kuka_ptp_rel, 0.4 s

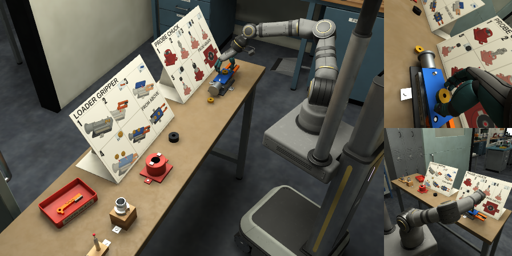R joints 62 60 76 95 -35 45 -43, 536 14 69, 0 0 -100, 56 83 0, 40, tips 12 13 104, 18 65 105, 4 65 105. Torso joints 522. Base. Camera -399 1173 1048, 52 -53 -67, -71 -71 1

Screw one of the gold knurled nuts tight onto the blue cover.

PTP_REL {A1 -0.23, A2 0.68, A3 0.10, A4 -0.65, A5 0.09, A6 0.99, A7 -1.50}
GRIP(24.2)
SET_thumb({thumb_x 0.0, thumb_y 5.2, thumb_z 0.0})
SET_index({index_x 0.0, index_y -6.7, index_z 0.0})
SET_middle({middle_x 0.0, middle_y -6.7, middle_z 0.0})
